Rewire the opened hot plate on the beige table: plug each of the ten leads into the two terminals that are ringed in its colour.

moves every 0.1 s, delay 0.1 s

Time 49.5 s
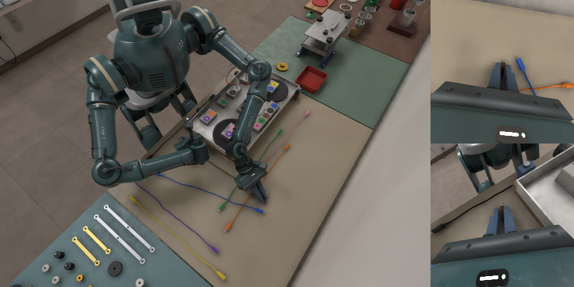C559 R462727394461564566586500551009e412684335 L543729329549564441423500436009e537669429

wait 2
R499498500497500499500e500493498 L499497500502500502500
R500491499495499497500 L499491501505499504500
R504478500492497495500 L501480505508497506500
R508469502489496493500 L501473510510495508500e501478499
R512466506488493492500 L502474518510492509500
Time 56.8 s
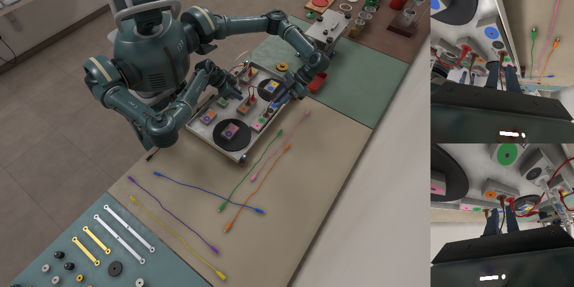C559 R523699430564577509486500599016e458655357 L559699421445580476540499408016e560665502

R498462498497491513516e499485501 L502457502506494488516e500479498
R500460499496490515500e501472510 L500456500507494486500e502476494
R500461497495489515500 L500457499507493486500
R498466488495489515500 L500465499507493487500
R496477477495489515500 L501477497508493487500
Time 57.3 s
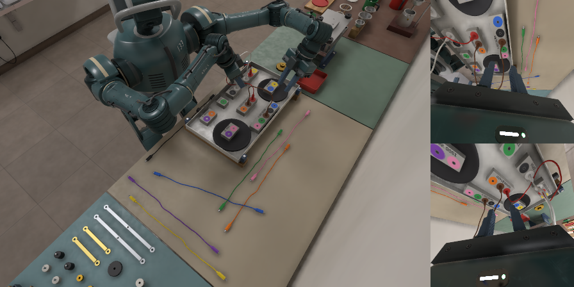C559 R521678428540591513468500595032e457641360 L561676422468593480551499414032e560654499

R494493465494489515500 L502489494508493487500
R492509457493489514500 L502500494508493488500
R492518454493489514500 L502507494509493488500
R492521453492489514500 L502510493509493488500
R492522454491489513500 L502511493509493488500e499490485
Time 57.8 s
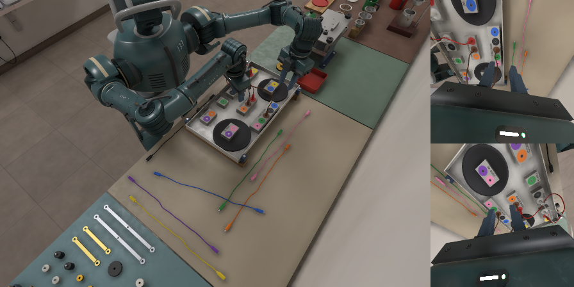C559 R517680404508599506447499585032e454642356 L562674418495600495563499422032e560647490

R492521454490489512500 L502512494509493489500e497484485
R492521453490489512500e496497496 L503512493510493489500e496483483
R492521453490489512500e496492498 L503511493510493489500e496484480
R492521453489489512500e497491500 L502511494511493489500e494484478
R492521454488489511500e498493501 L502512494511493489500e493485476
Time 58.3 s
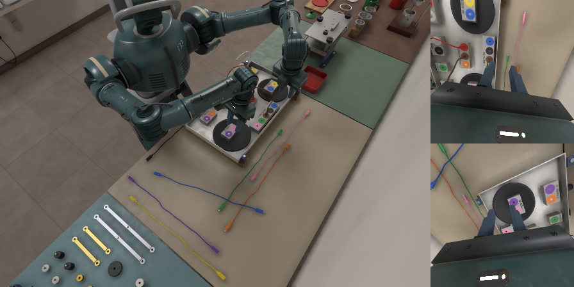C559 R512692379485598487430499572032e452641354 L563680415516597516573500431032e558638479

R492520454488489510500e499498500 L502512493511493490500e492485474
R492520453488488510500e499503498 L502511493511493490500e490486472
R493521454488488509500 L502511493511493490500e489488470
R493521455487489509500 L503512493511493491500e487490468
R492520456487489508500 L502516493512493492500e486494467
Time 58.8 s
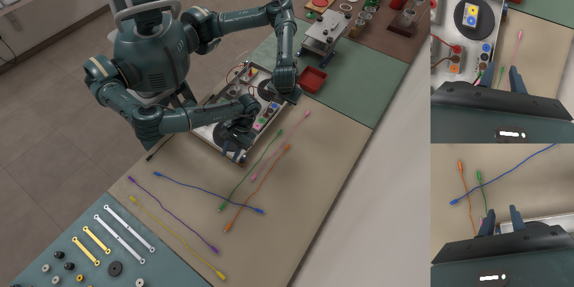C559 R508703353473588460417499555032e452643353 L564687411529587540581499442032e552631463

R492520456487489507500 L502523494512494492500e486500465
R493519458487490506500 L502533494511494492500e490513465
R494518460487490506500 L502543493510494493500e492525465
R494517463488491505500 L502548494510494494500e492533466
R494516466489492504500e495513493 L502546494510495495500e490536467
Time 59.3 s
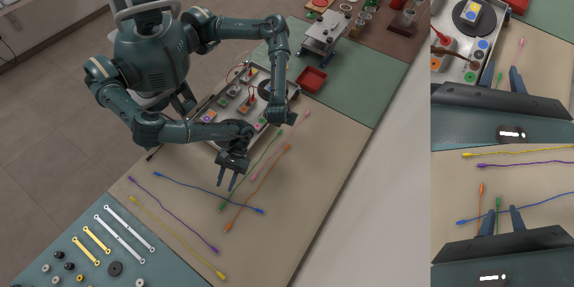C559 R504714330473572436408500538032e450647351 L565707407534571561588500452032e546640443

R496512474492493503500 L501536495508496496500e490531475
R497508483495496502500 L500523497504498497500e493519485
R499503492497498501500 L500511500
L500503500500500500500
hold
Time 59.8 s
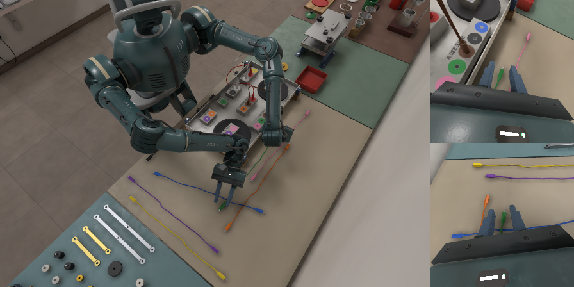C559 R502718321475565428405499532032e449650349 L566718406534564568590499456032e543649436

hold
hold
R500504500499503499491 L501504499500497500494
R501508500499507498500 L501509499501493501500
R502512500500510499500 L501514498500491501500
R503514500500511500500 L501517498500490501500
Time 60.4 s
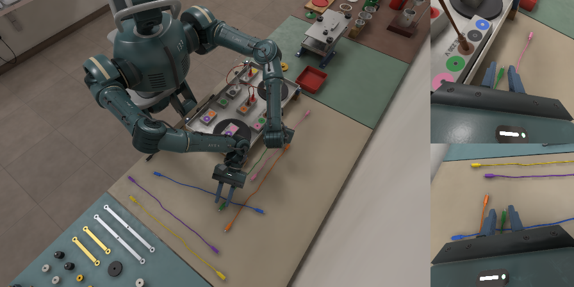C559 R502720321471564429408501538023e452654351 L566721406529564571593501462026e542654433

R502516501500508500500 L500517499500493500500
R501515500 L500515500500497500500
R500511500 L500511500
R500507500500500500500 L500508499
R500503500
